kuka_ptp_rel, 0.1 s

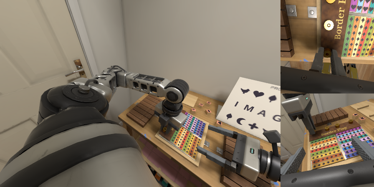R joints 61 31 -79 96 -54 41 -69, 392 82 85, -18 92 -34, 98 19 0, 110. L joints 59 60 -66 135 77 -98 79, 308 207 53, 0 0 -100, 14 -99 0, 18. Torso joints 408. Base. Head 57 38. Camera 87 72 434, 43 66 -62, 84 -54 0

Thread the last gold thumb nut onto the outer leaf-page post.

L: PTP_REL {A1 -0.24, A2 -0.02, A3 -0.17, A4 -0.04, A5 -0.36, A6 0.19, A7 -0.02}
L: GRIP(0.0)
